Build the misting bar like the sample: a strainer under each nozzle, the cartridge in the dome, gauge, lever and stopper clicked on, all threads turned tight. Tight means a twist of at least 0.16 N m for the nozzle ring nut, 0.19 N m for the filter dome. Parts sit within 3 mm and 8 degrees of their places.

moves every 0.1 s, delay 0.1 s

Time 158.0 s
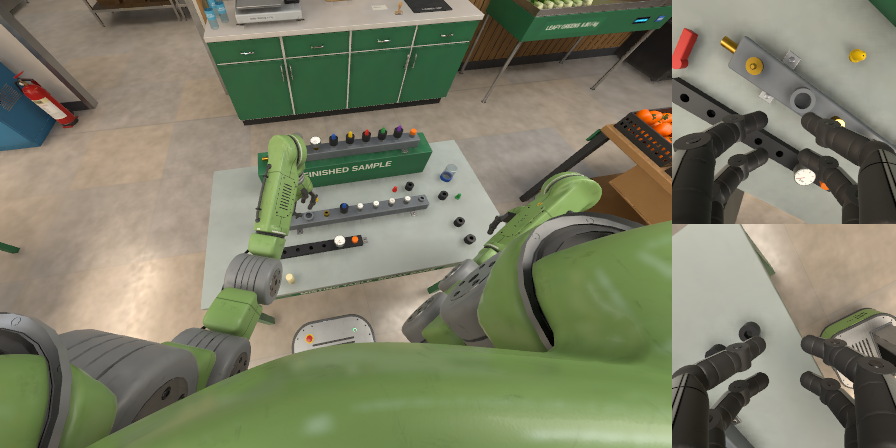C562 R627665322500600500472500404029t518477647i518522646m482522647r482478647e573626276 L468665351500600500571500571028t518522647i518478646m482478646r482521646e457621278 E490562

B510463500
B511458500
B512454500
B513450500
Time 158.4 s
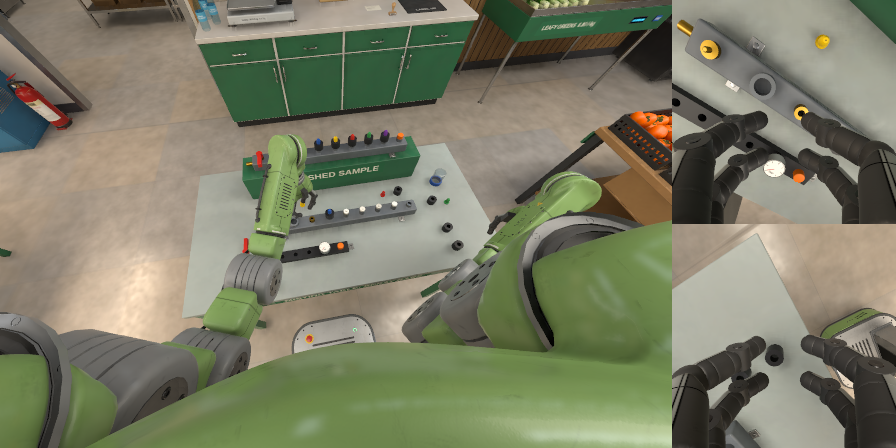C562 R627666322500600500472500404029t518477647i518522646m482522647r482478647e573626275 L467665350500600499571500571028t518522647i518478646m482478646r482521646e457620278 E490562

B514447500
B515445499
B516443499
B516442500
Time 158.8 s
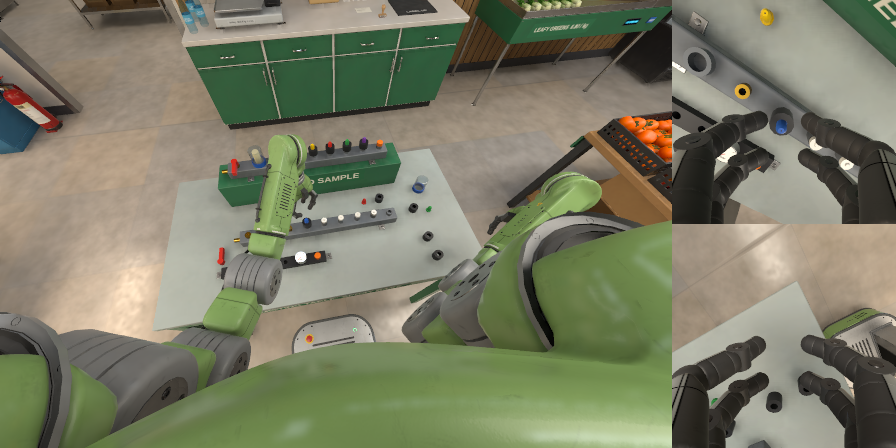C562 R627666322500600500472500404029t518477647i518522646m482522647r482478647e571626274 L467665350500600499571500571028t518522647i518478646m482478646r482521646e455620277 E490562

B515443500
B515444500
B514446500
B514449500
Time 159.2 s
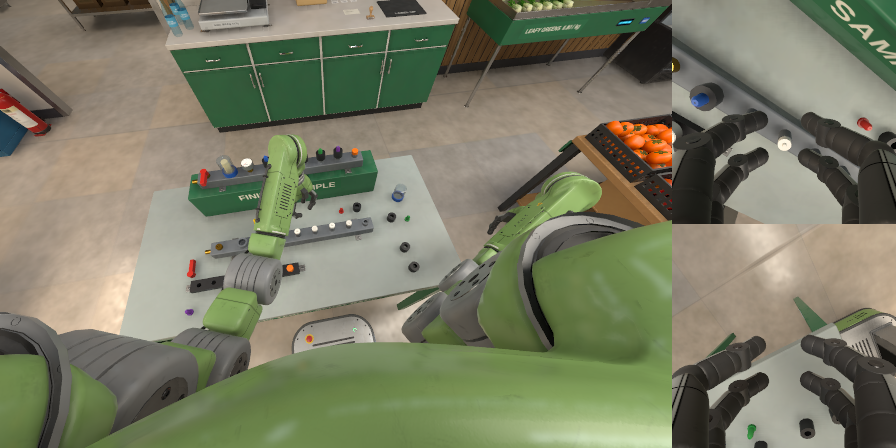C563 R626666322500600500472500404029t518477647i518522646m482522647r482478647e572626275 L467665350500600499571501571028t518522647i518478646m482478646r482521646e456620277 E490562

B513453500
B512457500
B510463500
B508468500
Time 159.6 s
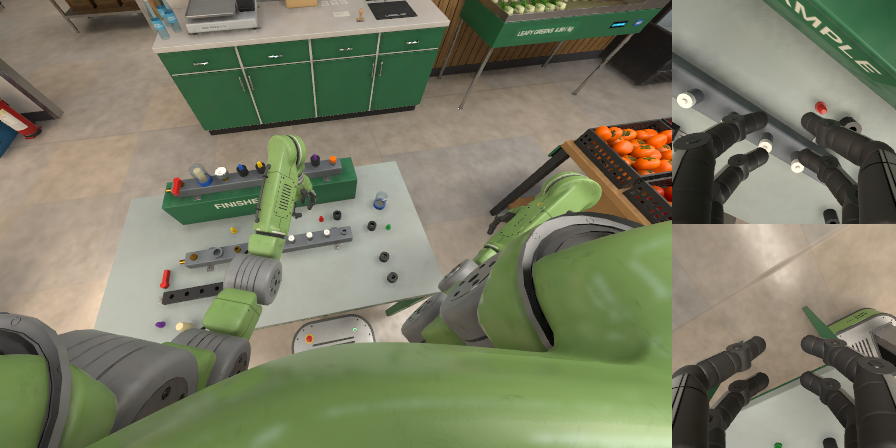C563 R626666322500600500472500404029t518477647i518522646m482522647r482478647e569626273 L466665350500600499571501571028t518522647i518478646m482478646r482521646e453620276 E490562

B506474500
B505481500
B504488500
hold
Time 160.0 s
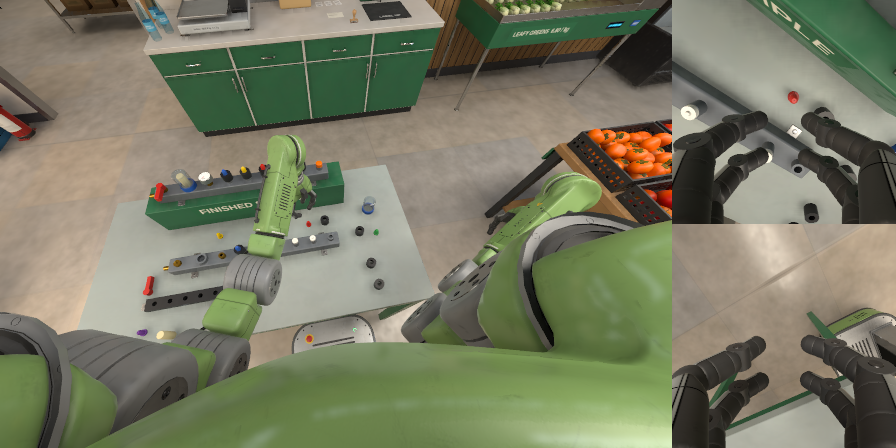C563 R625666322500600500472500404029t518477647i518522646m482522647r482478647e569626273 L466665350500600499571501571028t518522647i518478646m482478646r482521646e453621276 E490562

hold
hold
hold
hold
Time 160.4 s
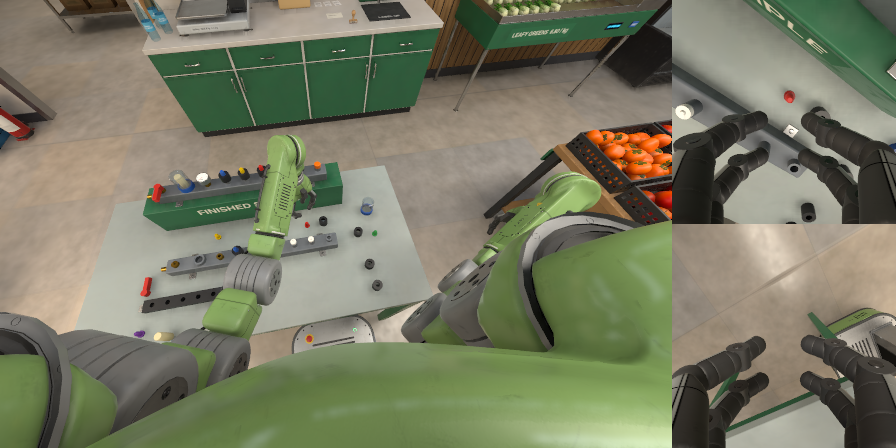C563 R626666322500600500472500404029t518477647i518522646m482522647r482478647e570626274 L466665350500600499571500571028t518522647i518478646m482478646r482521646e454621276 E490562

hold
hold
hold
hold
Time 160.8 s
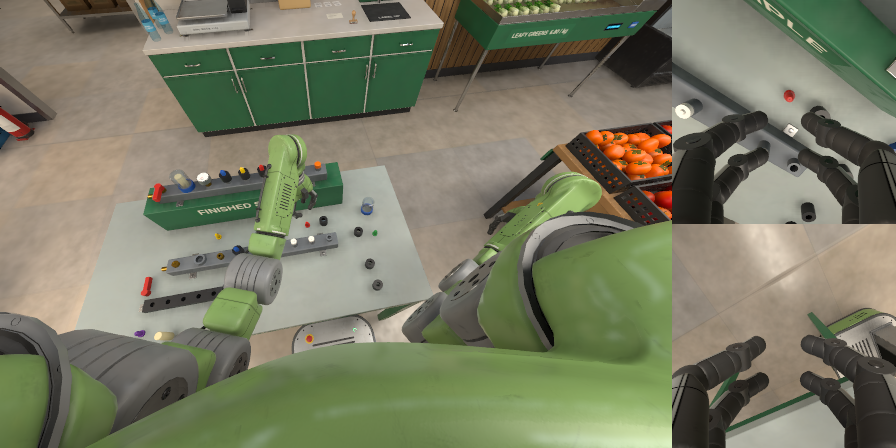C563 R626666322500600500472500404029t518477647i518522646m482522647r482478647e570626274 L467665350500600499571501571028t518522647i518478646m482478646r482521646e454620276 E490562

hold
R491499505500506500500t500501500i500498500m500498500r500502500 L491498495500497500500
R483499512500514500500t500506498i500492498m500491497r500509497 L481496491500493500500
R472499521500520500500t500502499i500497499m500496499r500503499e489501506 L468497487500490500500
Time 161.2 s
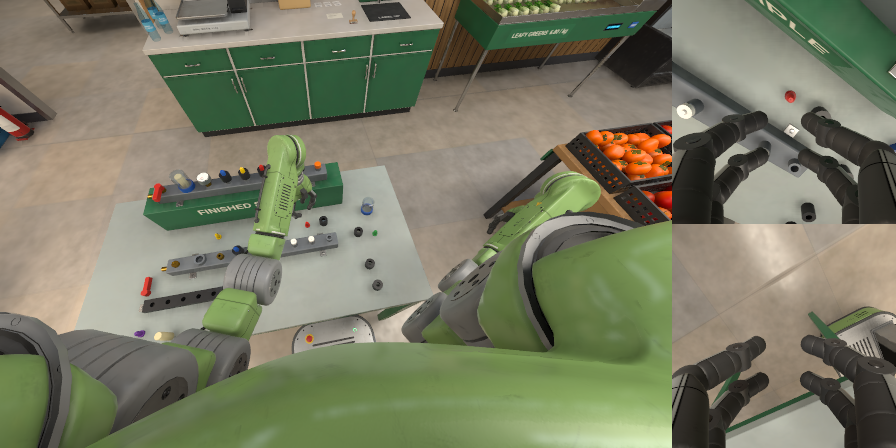C563 R625666323500600500468500405029t518477647i518522646m482522647r482478647e570626274 L465665349500600499569501572028t518522647i518478646m482478646r482521646e454621276 E490562

R463499527500524500500t500500501i500500501m500501500r500499500 L457499483500488500500
R458499529500526500500t500498501 L452500481500487500500
R456499527501527500500 L451500480500487500500
R455499525501527500500i500501500 L452499480500488500500
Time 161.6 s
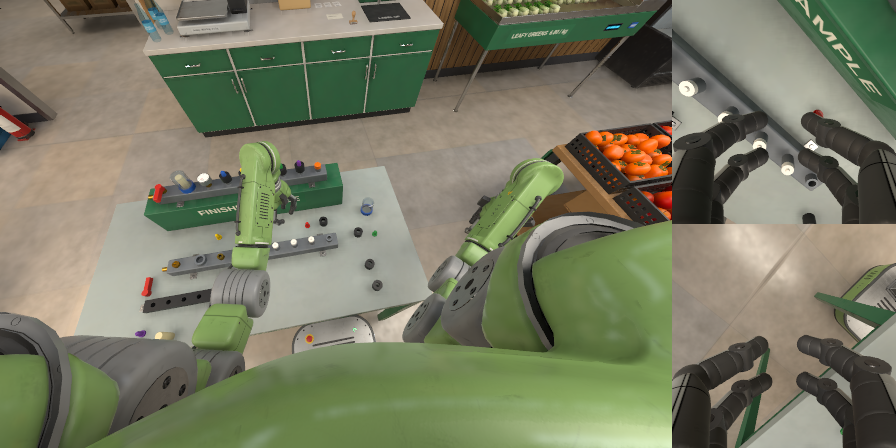C563 R608667336500600499434500425025t518479647i518520647m482520646r482480646e563629278 L446665342500600500554500584028t518522647i518478646m482478646r482521646e446624266 E490562

R455499523500527500500 L452500480500488501500
R453499520500527501500 L453500481500487501500
R452499516501527501500 L453500481499487500500
R450500512501526500500 L452500480499487500500
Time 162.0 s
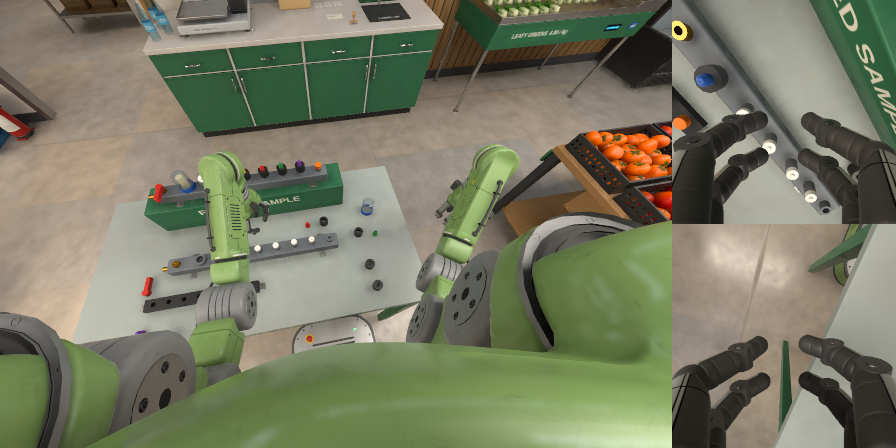C563 R588667345500600499409500458026t518479646i518521647m482521646r482479646e556632280 L425665333500600500537500593028t518522647i518478646m482478646r482521646e440624260 E490562

R449502508500526500500 L452499480500487501500
R449504504500527501500 L452499480500487501500
R450506501501527501500 L452500480500487501500
R450509499501527501500 L452500481500487501500
